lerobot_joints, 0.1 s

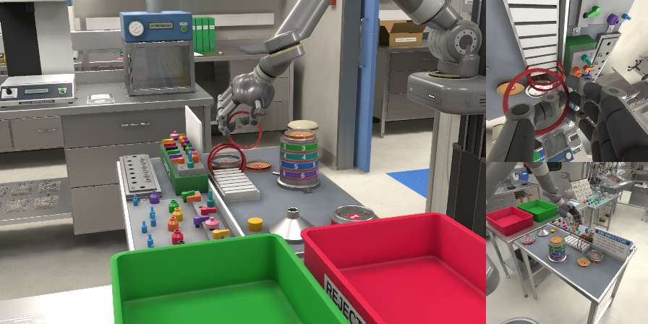R joints 1 46 28 92 -94 67 49, 744 63 191, 43 -47 -77, 90 13 42, 0, tips 0 -12 175, 30 6 176, 0 12 179, -30 5 176. Torso joints 884. Base. Camera 962 1497 539, -17 -94 -30, -98 18 -1
{"j1.pos": 0.8, "j2.pos": 45.5, "j3.pos": 27.7, "j4.pos": 92.3, "j5.pos": -94.0, "j6.pos": 66.7, "j7.pos": 49.3, "grip.pos": 0, "thumb_x.pos": 0.0, "thumb_y.pos": -11.7, "thumb_z.pos": 174.5, "index_x.pos": 30.3, "index_y.pos": 5.5, "index_z.pos": 176.4, "middle_x.pos": 0.0, "middle_y.pos": 12.0, "middle_z.pos": 179.0, "ring_x.pos": -30.3, "ring_y.pos": 4.6, "ring_z.pos": 175.9, "t1.pos": 884.0, "forward.pos": 0.0, "left.pos": 0.0, "turn_left.pos": 0.0}

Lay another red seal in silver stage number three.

{"j1.pos": 8.6, "j2.pos": 41.8, "j3.pos": 34.1, "j4.pos": 95.6, "j5.pos": -85.4, "j6.pos": 60.5, "j7.pos": 40.8, "grip.pos": 0, "thumb_x.pos": 0.0, "thumb_y.pos": -6.3, "thumb_z.pos": 171.9, "index_x.pos": 30.3, "index_y.pos": 5.4, "index_z.pos": 176.4, "middle_x.pos": 0.0, "middle_y.pos": 2.7, "middle_z.pos": 175.6, "ring_x.pos": -30.3, "ring_y.pos": 5.2, "ring_z.pos": 176.3, "t1.pos": 884.0, "forward.pos": 0.0, "left.pos": 0.0, "turn_left.pos": 0.0}
